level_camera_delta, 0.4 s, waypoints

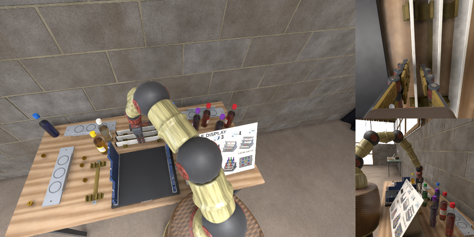R -242 934 583, 0 100 2, -20 -2 98, 21. Base. Camera 1722, 0 77 63, 100 0 0

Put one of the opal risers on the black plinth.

R500500500500502500479 B500500500
